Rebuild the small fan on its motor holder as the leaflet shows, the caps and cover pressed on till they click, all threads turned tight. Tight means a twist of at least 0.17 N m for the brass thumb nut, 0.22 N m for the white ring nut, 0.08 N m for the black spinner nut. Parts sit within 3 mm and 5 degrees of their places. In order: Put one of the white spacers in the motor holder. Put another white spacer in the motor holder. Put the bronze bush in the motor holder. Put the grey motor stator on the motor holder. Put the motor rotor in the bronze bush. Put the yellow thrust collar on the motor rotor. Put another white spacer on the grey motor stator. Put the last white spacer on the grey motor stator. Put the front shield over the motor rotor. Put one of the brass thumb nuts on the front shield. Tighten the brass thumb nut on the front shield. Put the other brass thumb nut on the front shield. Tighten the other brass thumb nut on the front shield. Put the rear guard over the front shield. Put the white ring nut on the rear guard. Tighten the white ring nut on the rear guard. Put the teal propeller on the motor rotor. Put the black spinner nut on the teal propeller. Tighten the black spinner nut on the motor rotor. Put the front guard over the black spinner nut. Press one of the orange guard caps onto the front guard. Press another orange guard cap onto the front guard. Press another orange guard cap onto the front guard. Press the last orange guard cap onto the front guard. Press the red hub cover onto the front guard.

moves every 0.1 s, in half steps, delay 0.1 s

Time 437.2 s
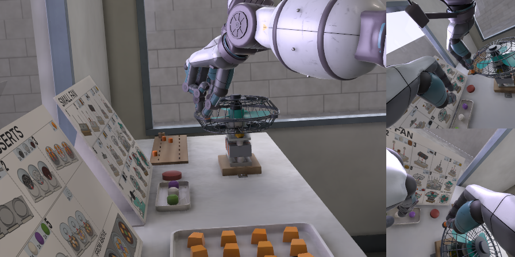C511 R505545561500600500414500550000t520552652i527565654m509554581e562484658 L502544529478594526559534427000t521456653i524428655m508446593e598510404

Rm500501498
hold
R498500500
hold
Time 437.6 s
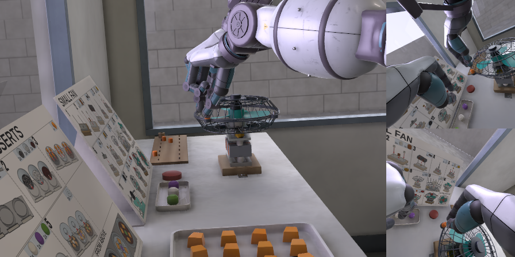C511 R505542561500600500414500550000t520552652i525565655m509556579e562483658 L502543529478594526559534427000t521456653i524428655m508446593e598510404

R500494500
R500470502500498500500t503512495i502488495m500500503
R498444511500494500500t502496499i500504499m500500507
R488438537500482500500t502485500i499515500m500497511e530476542
